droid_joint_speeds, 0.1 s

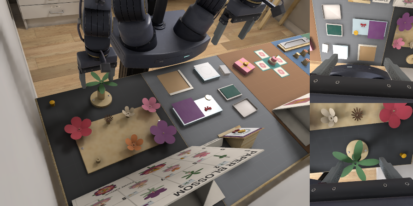R joints 31 1 -7 128 -25 41 -20, 257 -397 108, 0 0 -100, -1 -100 0, 84. L joints -44 24 -2 88 -14 82 46, 377 -5 308, 0 0 -100, 0 -100 0, 110. Torso joints 502. Base. Camera 753 -570 677, -47 43 -77, 47 86 20

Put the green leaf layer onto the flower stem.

[0.02, 0.04, -0.02, 0.01, -0.01, -0.06, -0.01, 0.26, 0.00, 0.00, 0.00, 0.00, 0.00, 0.00, 0.00, 0.00, 0.000, 0.000, 0.000, 0.00]
